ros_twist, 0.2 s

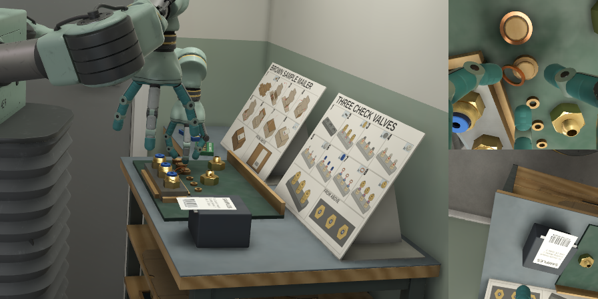R 403 -135 256, 0 0 -100, 0 100 0, 142, tips 0 -82 147, 71 41 147, -71 41 147. L 444 447 59, 0 0 -100, 83 56 0, 45, tips 0 30 147, 26 -15 146, -27 -16 147. Base. Camera 502 -1451 572, 2 97 -25, 100 0 7

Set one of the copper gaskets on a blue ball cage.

right_twist: {linear: {x: 0.000, y: 0.000, z: 0.000}, angular: {x: 0.00, y: 0.00, z: 0.00}}
right_gripper: {position: 0.142}
right_thumb: {thumb_x: 0.000, thumb_y: 0.000, thumb_z: 0.000}
right_index: {index_x: 0.000, index_y: 0.000, index_z: 0.000}
right_middle: {middle_x: 0.000, middle_y: 0.000, middle_z: 0.000}
left_twist: {linear: {x: -0.002, y: -0.002, z: -0.075}, angular: {x: 0.00, y: 0.01, z: -0.04}}
left_gripper: {position: 0.045}
left_thumb: {thumb_x: 0.000, thumb_y: 0.000, thumb_z: 0.000}
left_index: {index_x: 0.000, index_y: 0.000, index_z: 0.000}
left_middle: {middle_x: 0.000, middle_y: 0.000, middle_z: 0.000}
cmd_vel: {linear: {x: 0.000, y: 0.000}, angular: {z: 0.00}}
